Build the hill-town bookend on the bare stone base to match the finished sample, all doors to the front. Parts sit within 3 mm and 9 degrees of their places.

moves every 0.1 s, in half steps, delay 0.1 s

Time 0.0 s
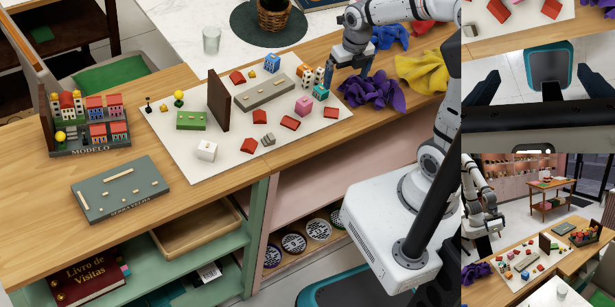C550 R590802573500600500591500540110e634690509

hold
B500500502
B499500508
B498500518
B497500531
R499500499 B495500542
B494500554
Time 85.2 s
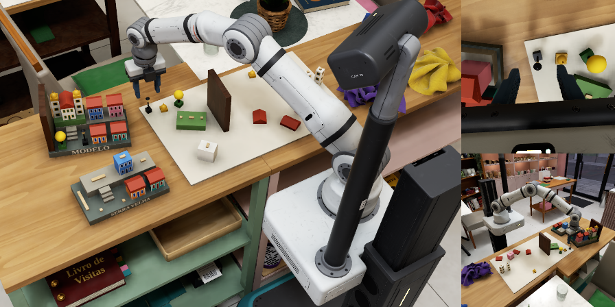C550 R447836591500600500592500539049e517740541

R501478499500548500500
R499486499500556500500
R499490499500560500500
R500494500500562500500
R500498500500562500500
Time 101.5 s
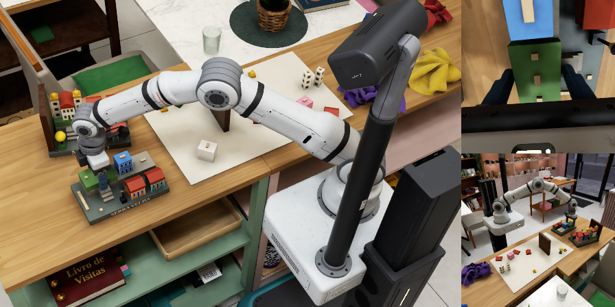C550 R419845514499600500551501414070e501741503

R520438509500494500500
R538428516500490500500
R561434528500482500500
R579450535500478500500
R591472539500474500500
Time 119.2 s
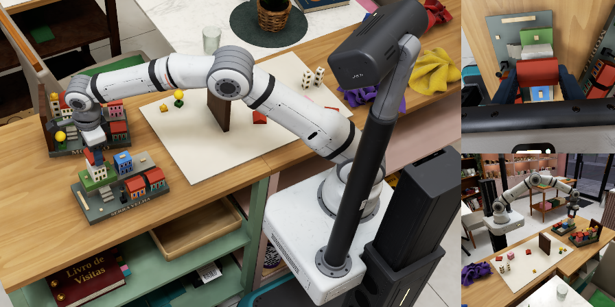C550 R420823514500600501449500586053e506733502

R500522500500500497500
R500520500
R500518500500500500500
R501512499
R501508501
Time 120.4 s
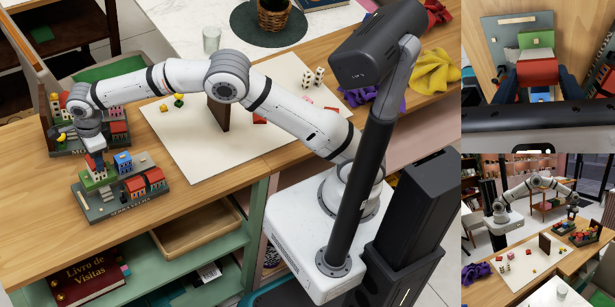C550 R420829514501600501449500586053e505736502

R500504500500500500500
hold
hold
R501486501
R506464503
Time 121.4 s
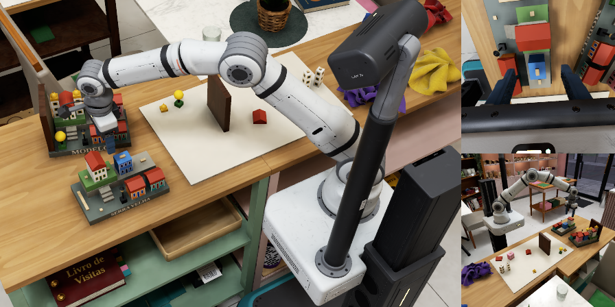C550 R432813523501600501450500587063e517721505

R591472565500502500500
R593482566500504500500
R594488568
R594494568500502497500
R594498568500504497500
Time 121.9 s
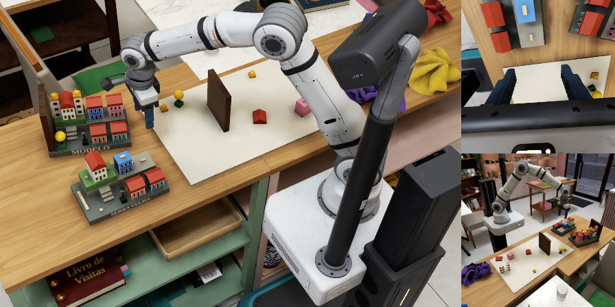C550 R456808541501600501452500588063e534708511

R593500566500504500500
R593502566
R595506566500502500500
R594510568501504499500
R593510566501504499500
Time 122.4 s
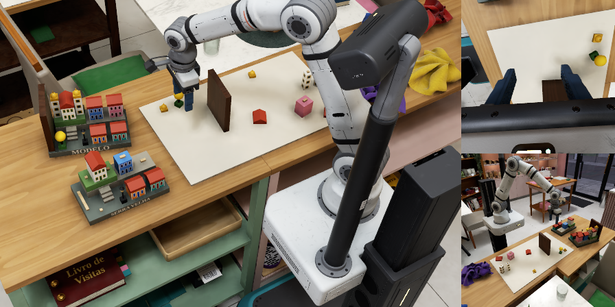C550 R481810559500600500455500589063e548701517

R593510566501504499500
R593512566500504500500
R593514566
R593516566501504499500
R593516566
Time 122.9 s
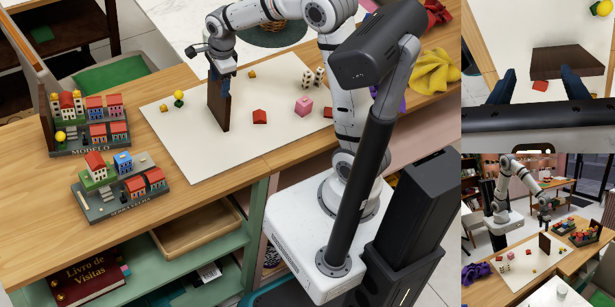C550 R506813577500600501458500591063e558699522

R591516567500504500500
R591516567
R591518565501502499500
R591520565501504499500
R593520566
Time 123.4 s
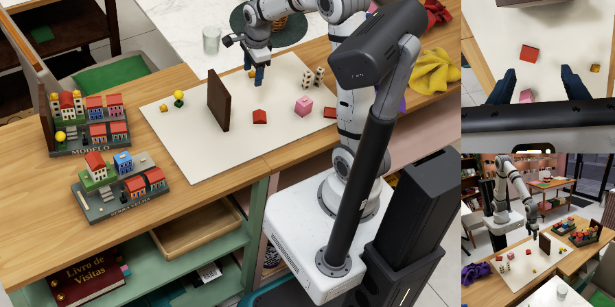C550 R531818594500600501461499592063e566700531

R591522567499504499500
R590524566
R590524566501504499500
R590528566
R590532566501504499500
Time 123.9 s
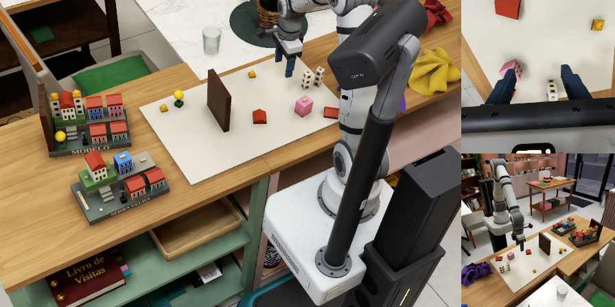C550 R555824612500600500463500593063e574705544

R583538562
R574542553
R556540540501502501500
R532536524
R514526511
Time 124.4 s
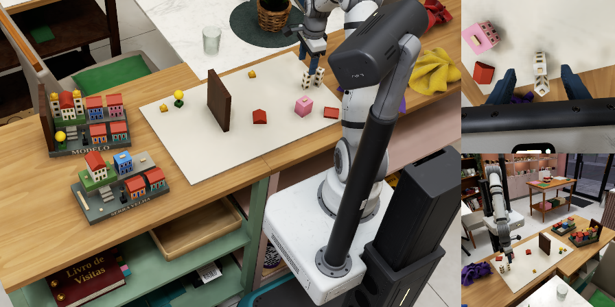C550 R573835624499600500465500594063e581713556

R503512503501500499500
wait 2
R500498500
hold
R500502500500500500474
R499512499
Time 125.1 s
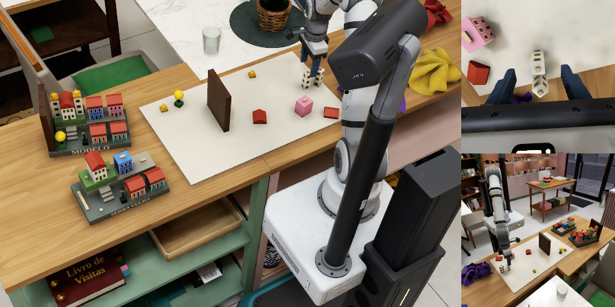C550 R573836625500600501465499594063e581714557

R499522499
R500532500
R500536500
R500532500
R500522500
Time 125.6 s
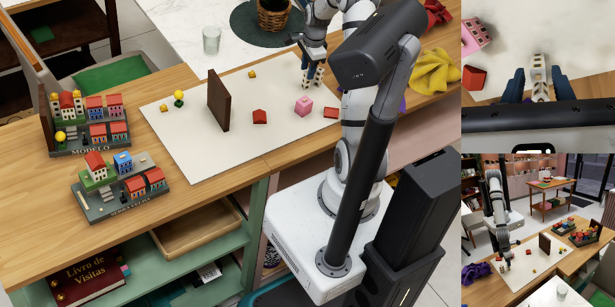C550 R573844625500600500465500594037e580717561

hold
R500504500
R500500500
hold
R500498500501500499462
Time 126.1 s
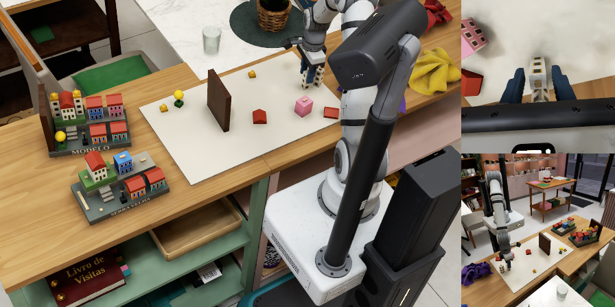C550 R573846624500600500465500594037e580718562

hold
hold
hold
hold
hold
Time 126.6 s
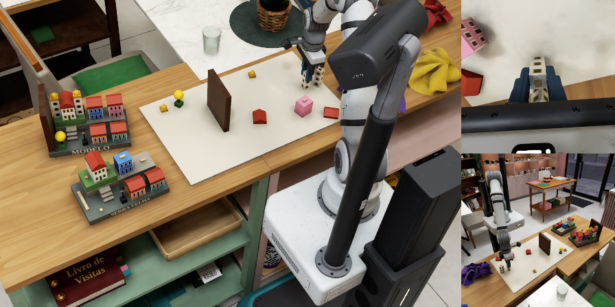C550 R573846625501600501465499594021e580718561

R500496500
R499476499
R494452494
R483428486
R471412478
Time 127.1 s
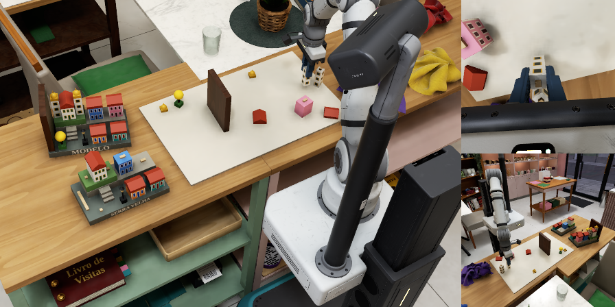C550 R571837623500600501465499594020e580713556

R455408468497498500500
R442414458
R430426451500498500500
R424436445500496500500
R420446441
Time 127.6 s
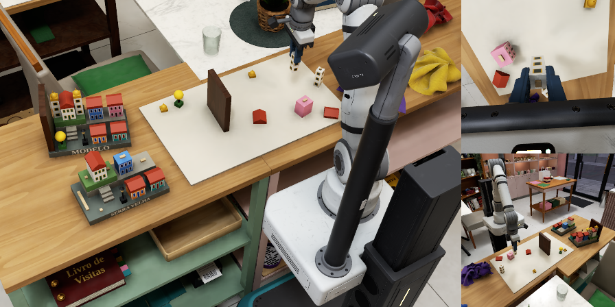C550 R555815612501600501463499593020e575702539

R416452440499498501500
R412458438499498501500
R410464437499496501500
R410470437
R412472435499496501500
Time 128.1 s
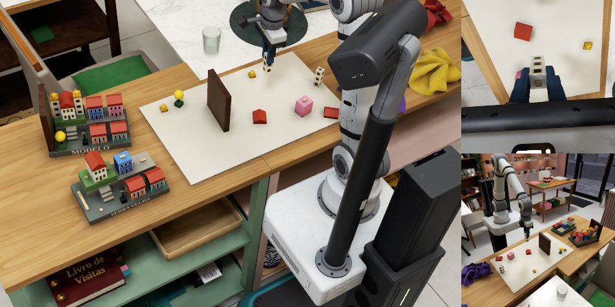C550 R532804595501600501461500592020e570697525

R409476435
R409478435500498500500
R407482434500496500500
R407482434
R406484435499498501500
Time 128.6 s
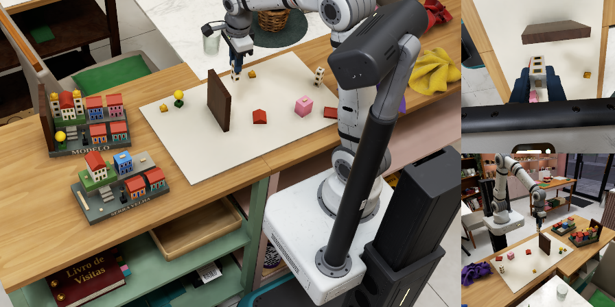C550 R507799578501600501458499591020e564696518

R406488435499496501500
R406490435
R407490434499498501500
R407492434499498501500
R407492434499496501500
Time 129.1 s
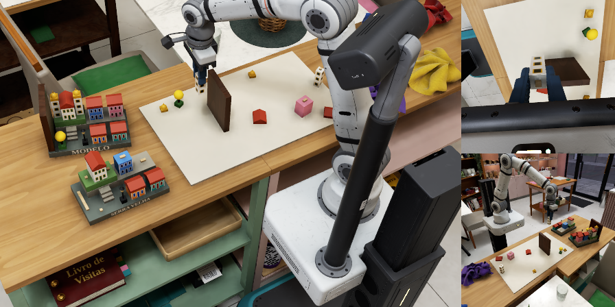C550 R482796560501600501456500590020e553698514

R406494435500496500500
R406494435500496500500
R407496434
R407498434499498501500
R407500434499496501500
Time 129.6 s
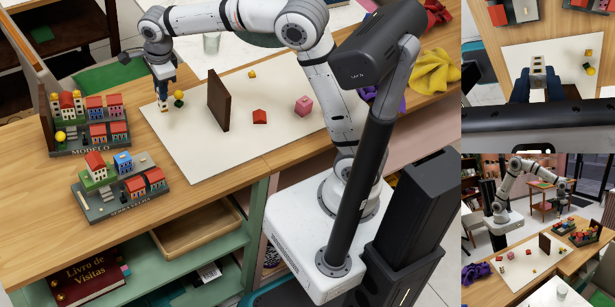C550 R458794542501600501453500589020e539704510

R406502432
R406504432500498500500
R407508434500496503500
R407512434500496503500
R409516435
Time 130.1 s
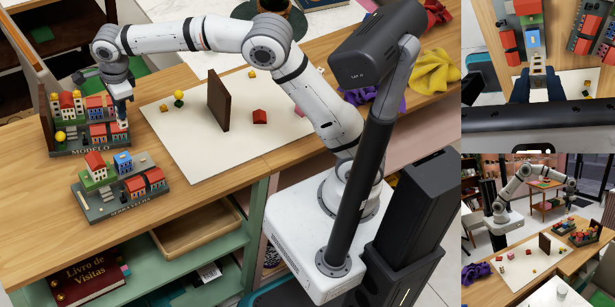C550 R433796524500600501451500587020e521716505

R409526435500498500500
R413540440500496500500
R428556450
R449570463499498501500
R472582480
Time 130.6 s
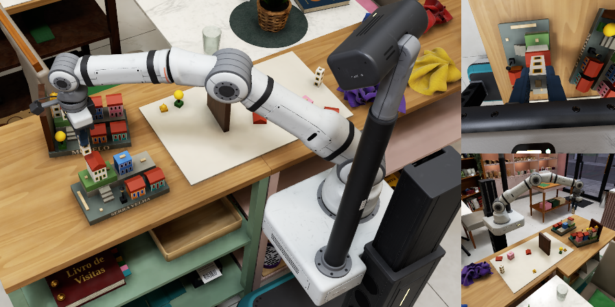C550 R412808510501600501449500586020e504737500

R490584493
R500566500
R501544501
R500520500
hold
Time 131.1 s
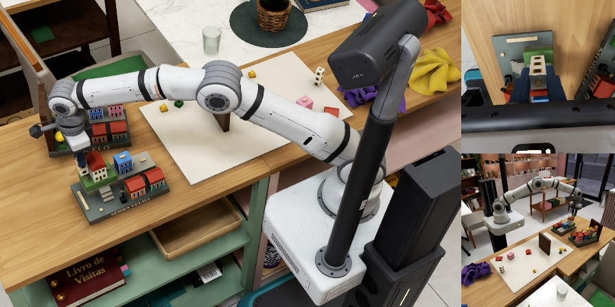C550 R411824509501600500449500586020e501742500

hold
hold
R501500501
hold
R506506503
R508512503
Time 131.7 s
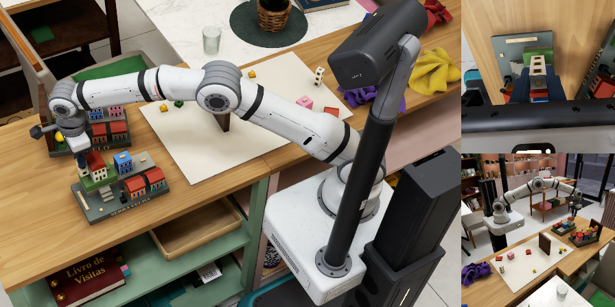C550 R411824509500600500448500586020e501742500

R506518503
R501520501
R500520500
R501514499
R501510499
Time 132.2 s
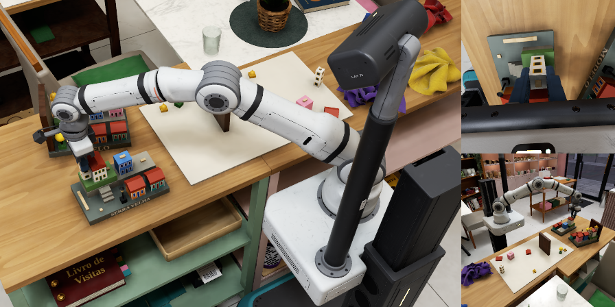C550 R412829510501600500449500586020e500743500

R500508500
R500506500
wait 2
R500500500500500500517
R500498500
hold
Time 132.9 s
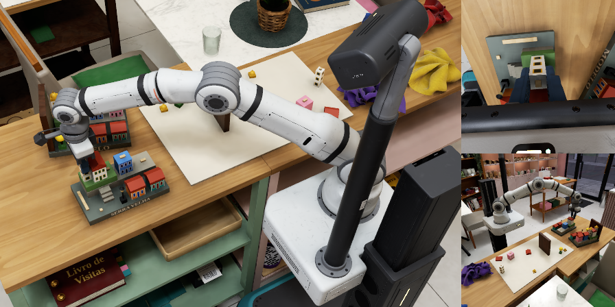C550 R412830510500600500448500586020e500743500

R501492501
R504474504
R510454507
R529438519500498500500
R551430535500496500500
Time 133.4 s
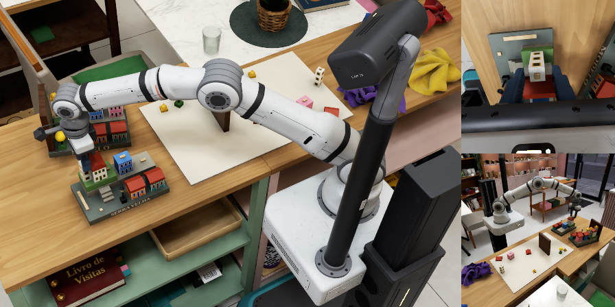C550 R414823511500600500448500586037e504737501

R570436549500496500500
R581450557499494499500
R587466560499492499500
R591476562500492500500
R593484563501494499500
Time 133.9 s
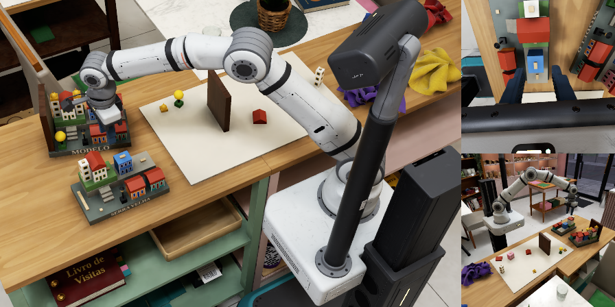C550 R434810525500600500444500583037e521717507

R593488563501494499500
R593494563500494500500
R594496565500492500500
R594498565501492499500
R593502563500492497500
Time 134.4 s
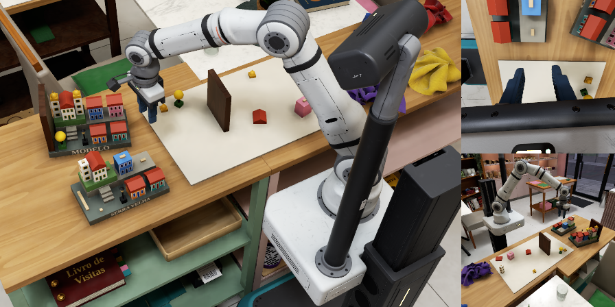C550 R459808542499600500438500579037e538706512

R593504563500494497500
R594504565500494500500
R591506565500494500500
R593508563501492499500
R591510565501492499500
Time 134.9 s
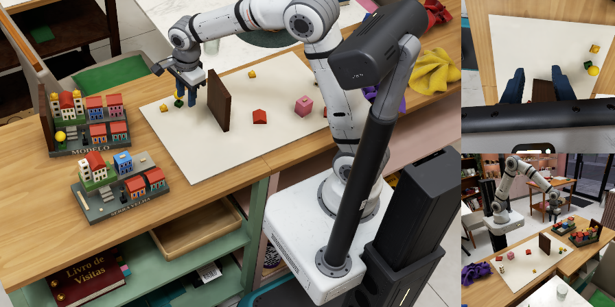C550 R483809559500600500434500575037e551700517

R593512563501494499500
R593512563501494499500
R593514563500492500500
R591512565500492500500
R591512565501494499500
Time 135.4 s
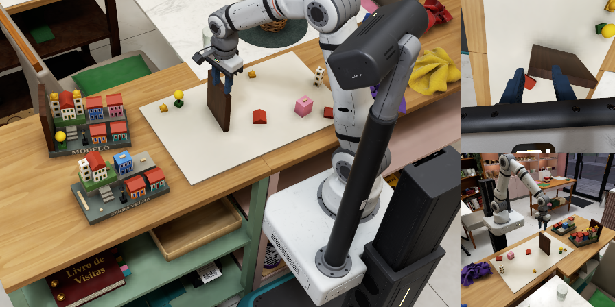C550 R508813576500600500429500570037e561698523

R591514565501494499500
R593516563501492499500
R591516565501492499500
R590516563501494499500
R590518563500494500500
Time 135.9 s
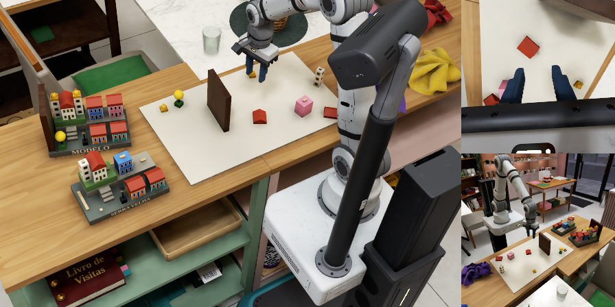C550 R533817594500600500424500565037e568699531

R591518565500494500500
R591518565501494499500
R591520565501492499500
R590524563501492499500
R590526563501494499500
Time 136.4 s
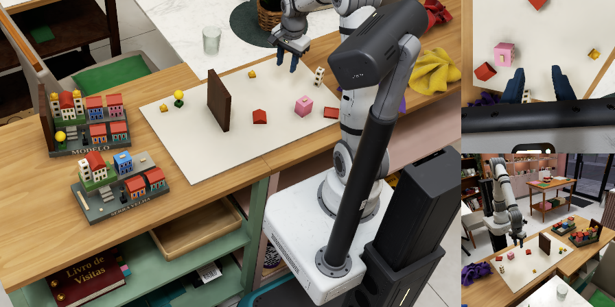C550 R557822611500600500420500560037e576704543

R588528562501494499500
R587532560501494499500
R580538556501494499500
R566540547500494500500
R542536532
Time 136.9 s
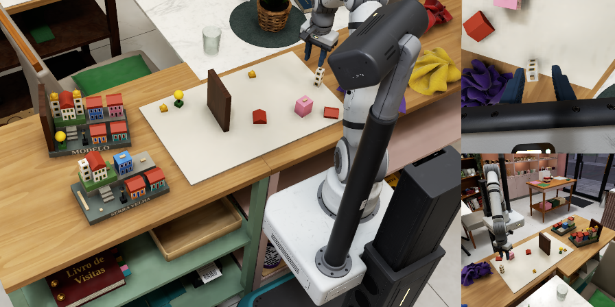C550 R580831626500600500417500555037e585713556

R522530517
R508518506
hold
hold
hold
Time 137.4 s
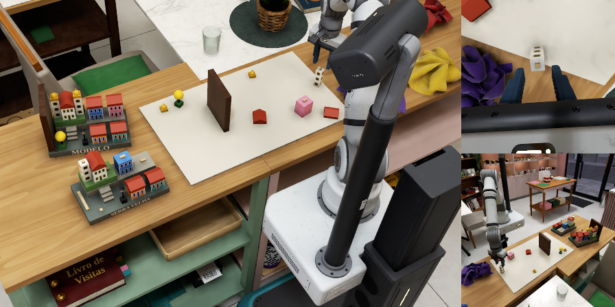C550 R585836630500600500416500555037e587716559

hold
hold
R500510500
R499524499
R499534499
R500536500
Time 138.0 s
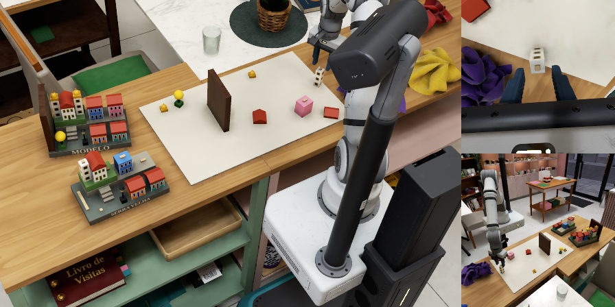C550 R584840629500600500416500555037e586718561

R501532499
R501522499
R499512499
R500504500
hold
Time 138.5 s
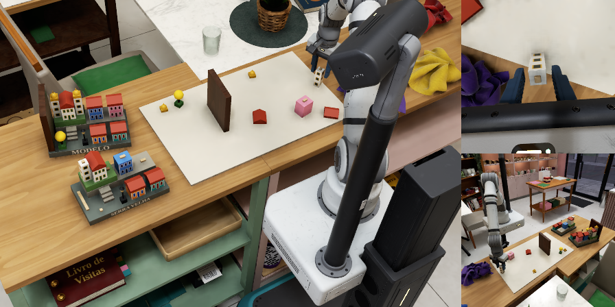C550 R584846629500600500416500555037e586720564

hold
R500498500501498499462
hold
R499500499500500500500
hold
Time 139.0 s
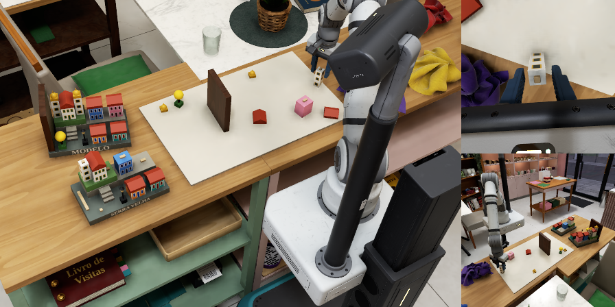C550 R584846629501600501416500554030e586720564

hold
hold
R500496500
R500476500
R497452497
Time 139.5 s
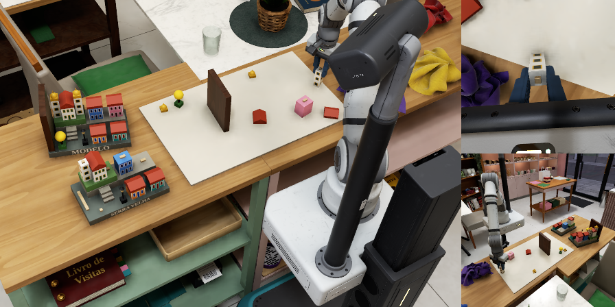C550 R584845629500600501416500554020e586719563

R487428490
R478412483500502500500
R462406473500504500500
R448410464500504500500
R437420455499504501500
